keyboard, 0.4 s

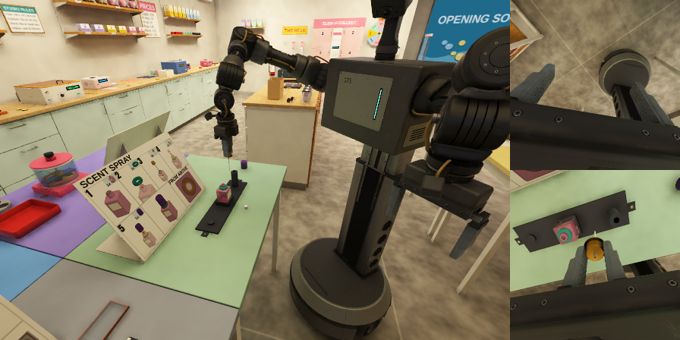R -113 389 836, 0 100 1, 33 0 94, 25. L 313 317 326, 0 100 0, -45 0 89, 110. Base. Camera 592, -1 49 87, 100 1 0

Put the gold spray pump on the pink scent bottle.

R> a17 f6 s60 q7 x8
